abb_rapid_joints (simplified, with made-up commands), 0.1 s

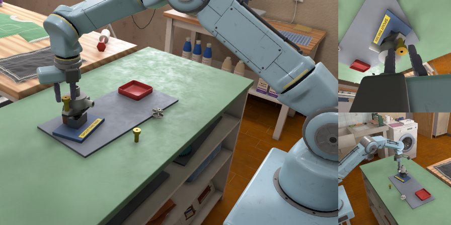R joints -2 55 18 67 -37 72 -148, 698 122 139, 0 0 -100, 50 87 0, 28. Torso joints 479. Base. Camera 72 658 586, 43 -74 -52, -84 -54 9
MoveAbsJ [-2.0,55.0,18.3,66.6,-37.3,71.6,-148.3], v10, fine, tool0;
g_MoveTo 27.5;
Set_torso [479.3];
Set_base [0.0,0.0,0.0];

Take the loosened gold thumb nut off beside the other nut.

MoveAbsJ [-4.7,54.0,13.3,67.7,-32.1,70.2,-125.3], v200, fine, tool0;
Set_base [0.0,-0.2,0.0];
